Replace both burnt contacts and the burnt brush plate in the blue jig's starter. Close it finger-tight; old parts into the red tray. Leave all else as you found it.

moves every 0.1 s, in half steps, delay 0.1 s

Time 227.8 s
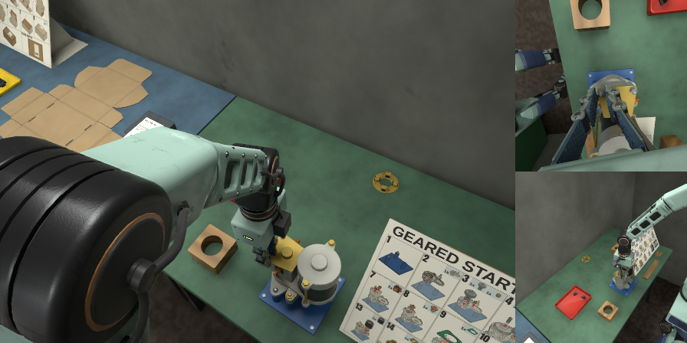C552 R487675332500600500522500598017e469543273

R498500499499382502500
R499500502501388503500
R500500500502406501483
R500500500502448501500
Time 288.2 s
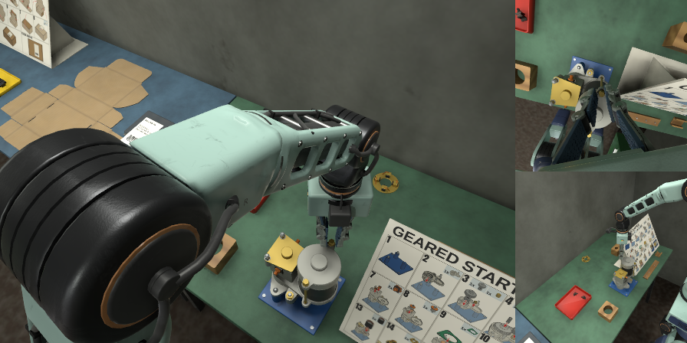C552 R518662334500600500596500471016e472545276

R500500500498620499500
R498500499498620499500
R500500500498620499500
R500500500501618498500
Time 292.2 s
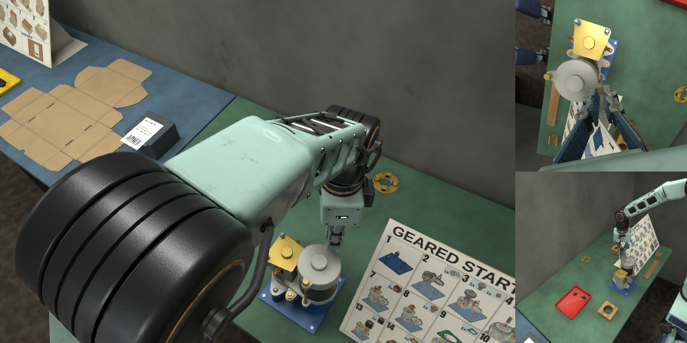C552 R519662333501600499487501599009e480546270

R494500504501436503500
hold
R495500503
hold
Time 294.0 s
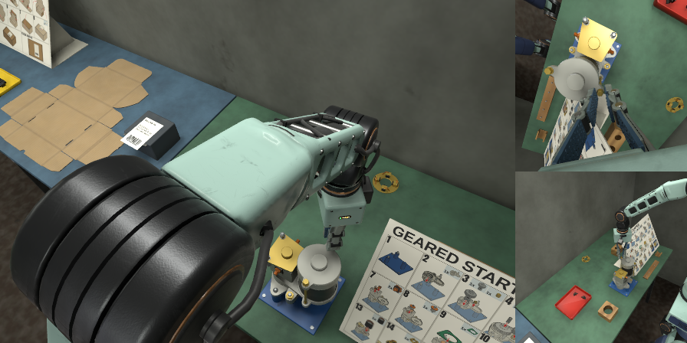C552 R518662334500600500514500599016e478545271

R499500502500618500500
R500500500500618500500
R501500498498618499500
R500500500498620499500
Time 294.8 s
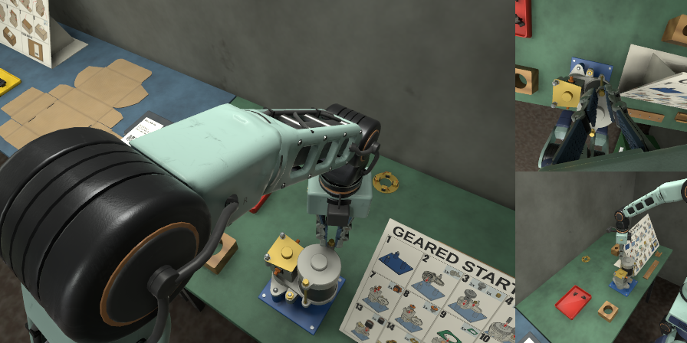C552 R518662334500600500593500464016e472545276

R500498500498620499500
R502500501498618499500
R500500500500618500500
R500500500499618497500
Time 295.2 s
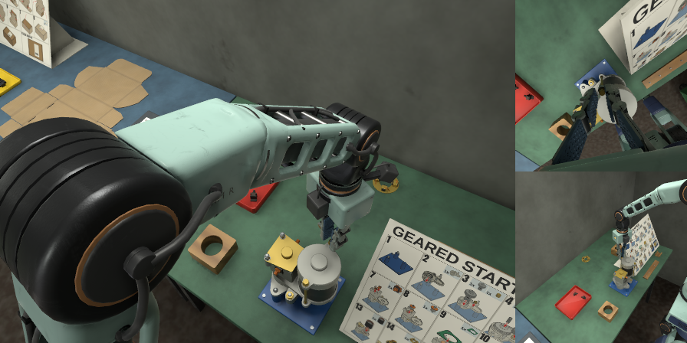C552 R518662334500600500530500405016e469545279

R500500500499618497500
R500500500500618500500
R500500500500620500500
R500500500498618499500
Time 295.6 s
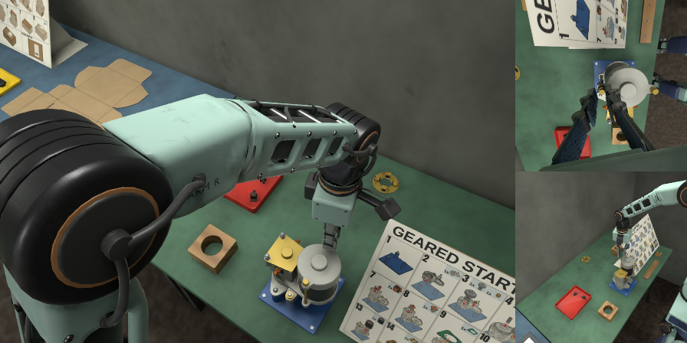C552 R518662334500600500454500411016e466545281

R500502500498620499500
R500502500499614497500
R500500500499604497490
R500498500500570500500
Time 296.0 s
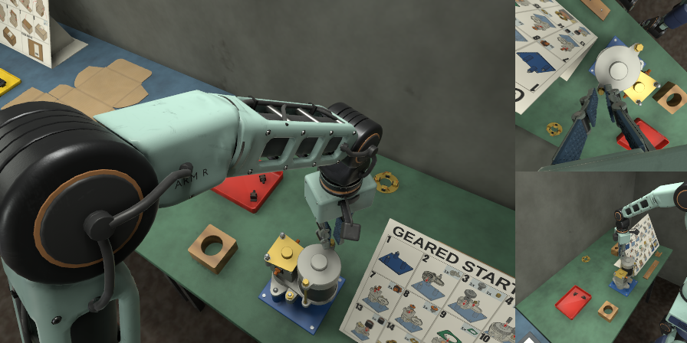C552 R519662334500600500402500479016e463546284

R500500500500530500500
R498500499
R498500499500498500500
R498500499500480500500
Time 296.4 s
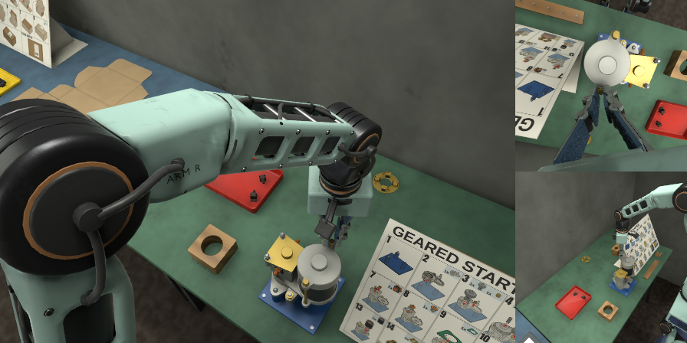C552 R519662334500600500401500511009e462546285

R498500499500454500500
R498500499500424500500
R500500500501398503500
R500500500501384503500
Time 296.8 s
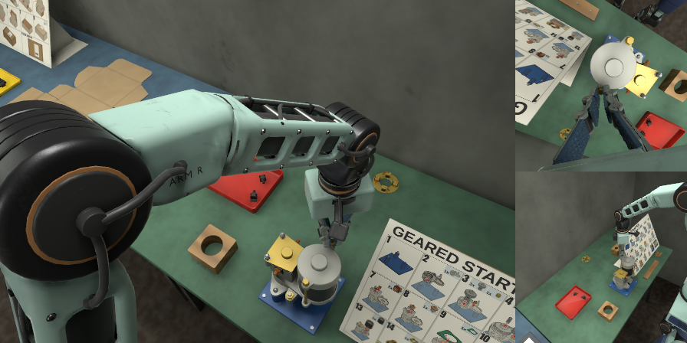C552 R518662334500600500405500468009e464546283

R500500500501382503500
R502500501502380501500
R502500501502380501500
R501500503502380501500
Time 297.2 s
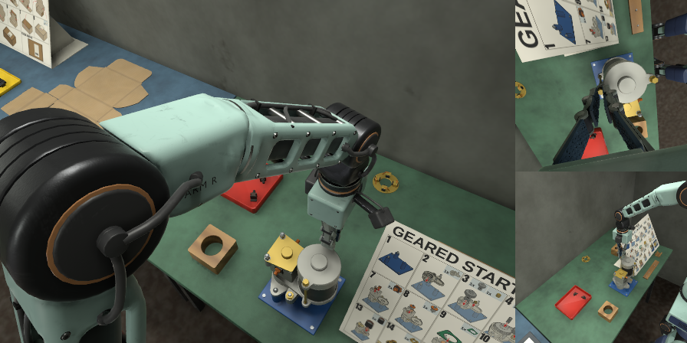C552 R518662333500600500465500406009e467545280

R503500503502382501500
R503500503502382501500
R503500505502382501500
R503500505502380501500
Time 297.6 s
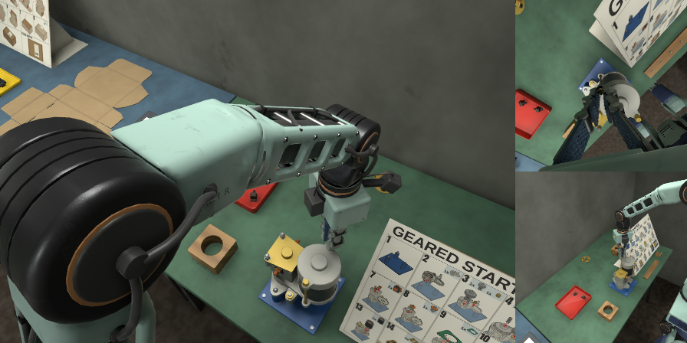C552 R518662333500600500551500414009e470545277

R502500507502380501500
R502500507502380501500
R500500506502380501500
R499500508504380501500
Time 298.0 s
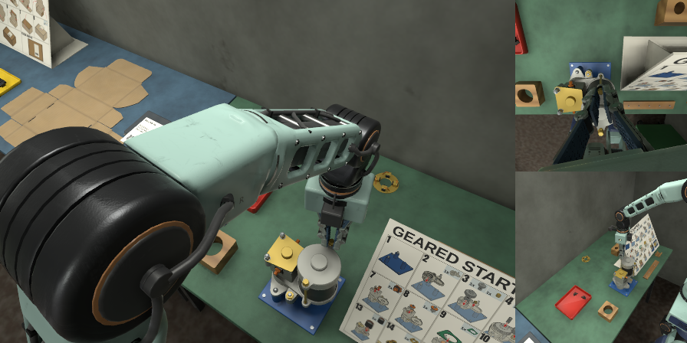C552 R518662333500600499599500487009e473545275

R499500508504382501500
R498500508502382501500
R498500508502380501500
R496500507501380503500
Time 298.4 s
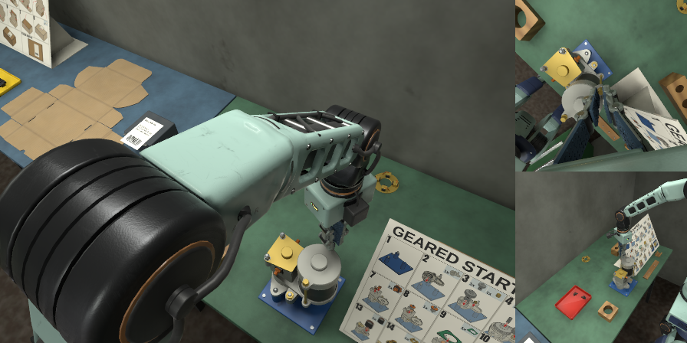C552 R519662333500600499573500569009e476545272

R496500507501380503500
R496500505503396503500
R494500504503422503500
R494498504502452501500
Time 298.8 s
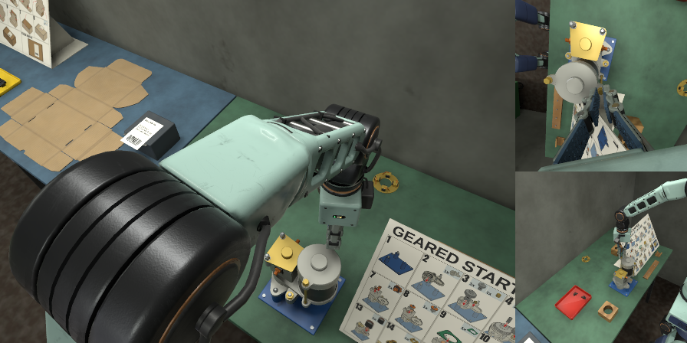C552 R519662333500600499507501600009e479546271

R495498503500480500500
R495496503
hold
hold
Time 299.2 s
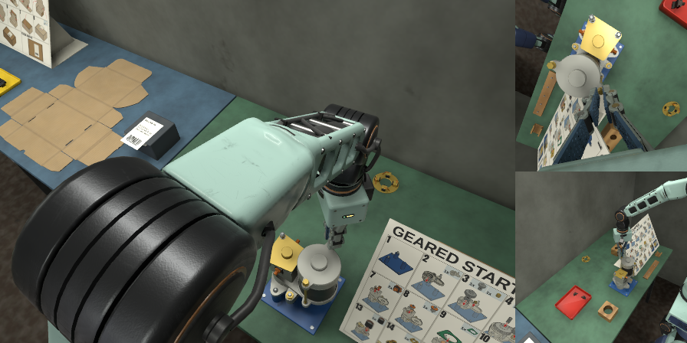C552 R519661333501600500485500599009e479545270

hold
hold
hold
R500502500
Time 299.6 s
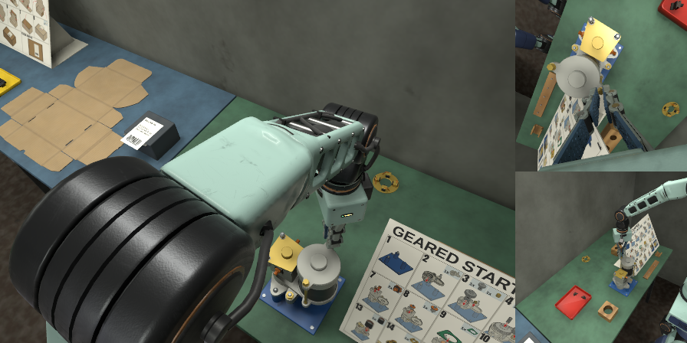C552 R518661334500600500485500599009e479545270

hold
R500504500500500500511
hold
hold
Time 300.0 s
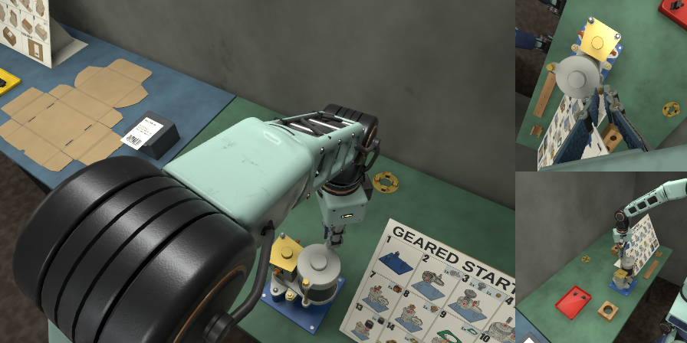C552 R518662334500600500485500599019e479546270

hold
hold
hold
R500486500500502500500
R500474500500506500526
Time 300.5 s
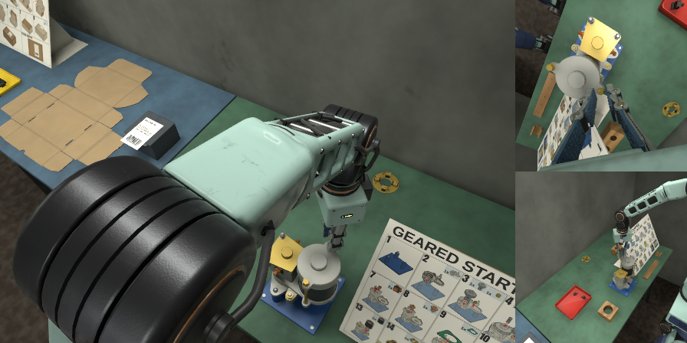C552 R518661334500600500486500599020e479545270

R499476497500522500500
R497486495500544500500
R494490492500568500500
R491490489500586500500
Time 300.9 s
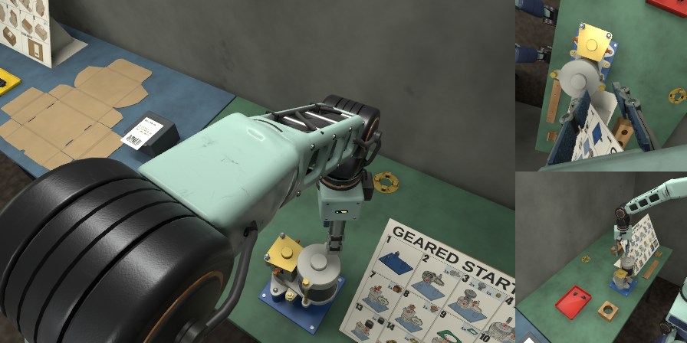C552 R518657333500600500518500598046e475544269

R490492486500594500500
R492494487498598499500
R492496487498598499500
R488498486500598500500
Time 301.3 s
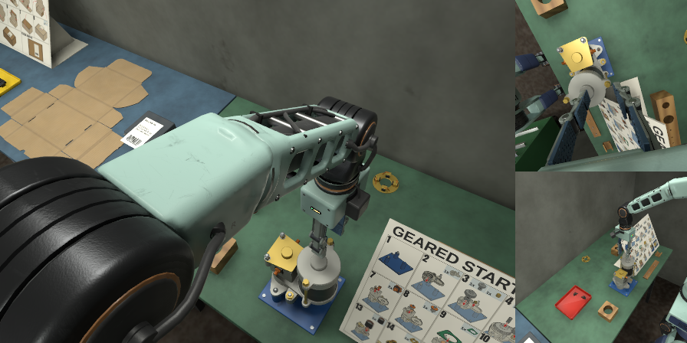C552 R516655330500600500579500561046e471542268

R488500484500598500500
R490500484498598499500
R490500486498596499500
R490500486500596500500
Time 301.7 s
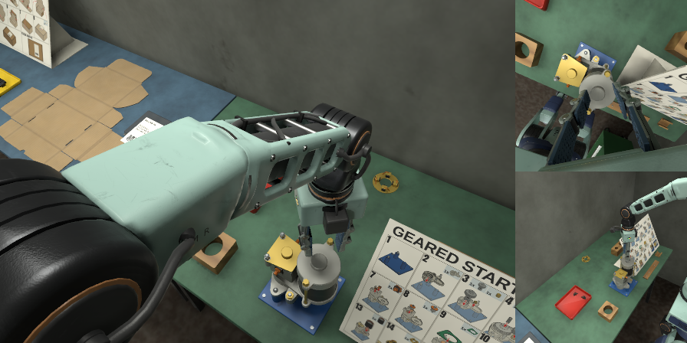C552 R513655326500600500600500492046e467541267

R490500486500584500500
R493500489500566500500
R496506494499542502500
R497510495499522502500
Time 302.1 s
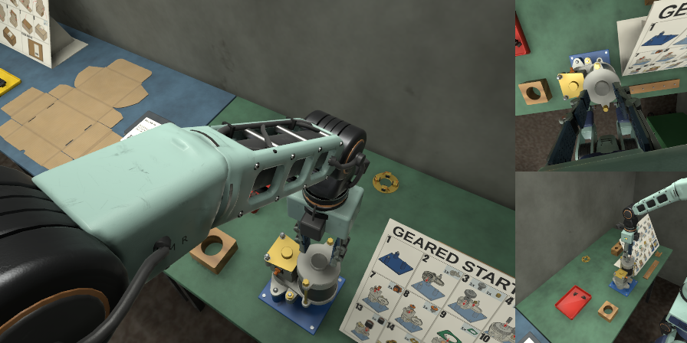C552 R512656324500600500583500445046e464540266

R501508498
R500504500
hold
hold
R500510500
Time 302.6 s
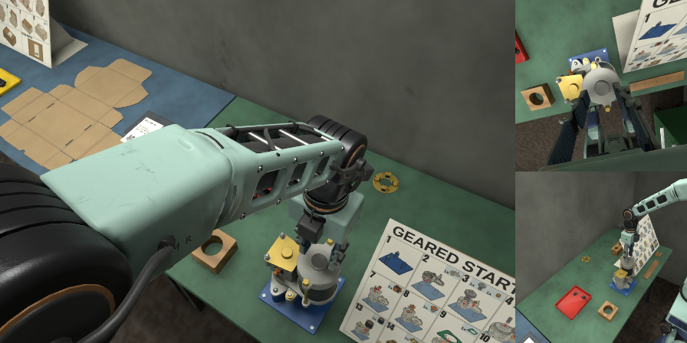C552 R511657324499600500582501442046e465540266

R501522498
R501528498
R500524500
R498514499
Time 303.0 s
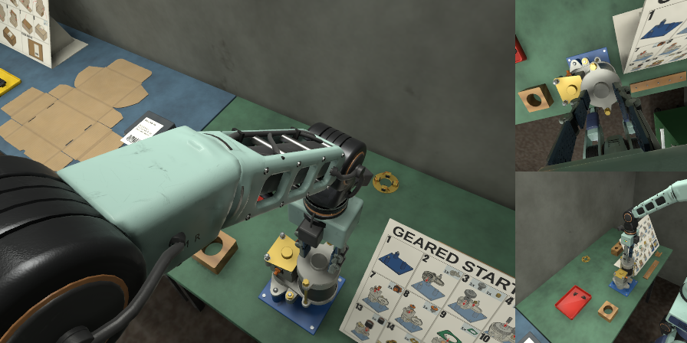C552 R512661324499600500582501443046e467541268

hold
hold
hold
R500500500499500497478
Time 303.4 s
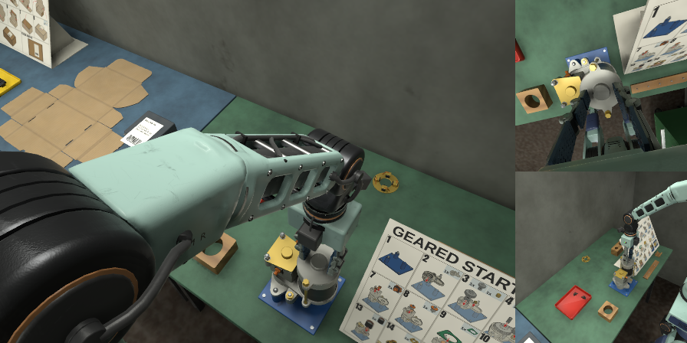C552 R511662324499600500582501443046e467541268

hold
R500500500500500500500
hold
hold
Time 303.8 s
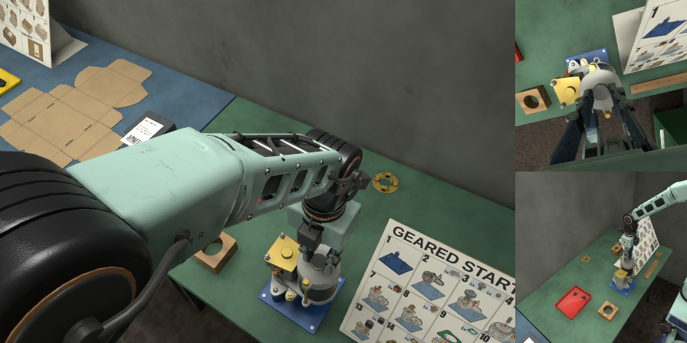C552 R512662323500600500582500443031e467541268

hold
hold
R499500502500500500490
hold
hold
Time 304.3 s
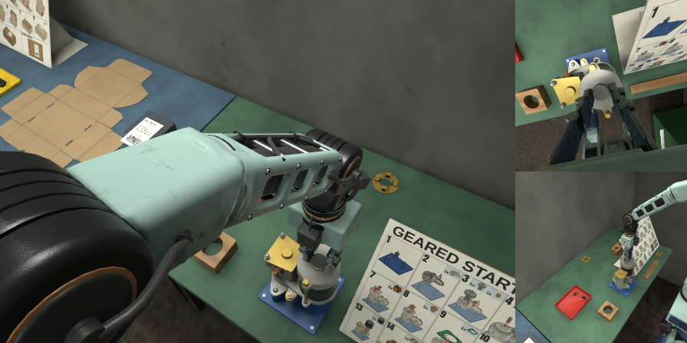C552 R511662324500600500582500443031e467541268

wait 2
R500492500
R500482500
R499468502
R499454502
